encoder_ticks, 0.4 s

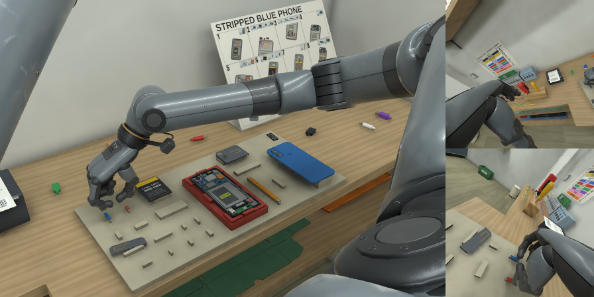R joints 40 44 -48 83 71 -50 -20, 643 -156 46, 0 -1 -100, 60 80 -1, 0, tips 17 34 107, 25 58 109, 6 44 75, -13 40 67. L joints 59 75 -25 130 75 -98 61, 517 194 446, 0 0 -100, -100 0 0, 96, tips 17 13 122, 29 -106 123, 6 -107 125, -18 -107 121. Torso joints 738. Base. Camera 125 413 662, 36 -76 -55, -90 -43 1
2509,2549,1507,2993,2859,1475,1815,0,17,34,107,25,58,109,6,44,75,-13,40,67,2725,2896,1767,3524,2901,928,2746,96,17,13,122,29,-106,123,6,-107,125,-18,-107,121,738,0,0,2048

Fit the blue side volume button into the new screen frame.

2527,2499,1491,2930,2846,1495,1803,0,18,35,108,25,58,109,6,44,75,-13,40,66,2724,2896,1768,3524,2901,928,2747,96,17,13,122,29,-106,123,6,-107,125,-18,-107,121,738,0,0,2048
